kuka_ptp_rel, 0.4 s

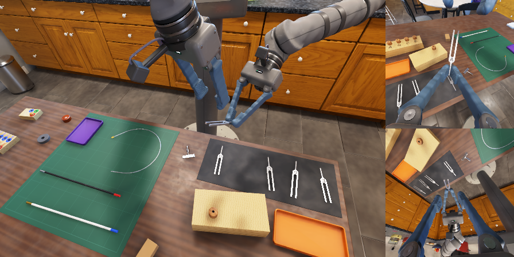R joints 98 9 -89 41 -106 119 -140, 654 -37 283, -17 30 -94, -71 -69 -9, 44. L joints 79 43 -95 111 -151 40 -149, 617 27 162, 59 -57 -56, -74 -67 -9, 3. Camera 992 -71 557, -67 -2 -74, 3 100 -5

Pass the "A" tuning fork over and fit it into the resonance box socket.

R: PTP_REL {A1 -0.76, A2 0.27, A3 0.60, A4 0.82, A5 0.13, A6 -1.23, A7 2.42}
L: PTP_REL {A1 0.05, A2 0.00, A3 -0.03, A4 -0.10, A5 0.16, A6 -0.36, A7 -0.17}
L: GRIP(0.0)
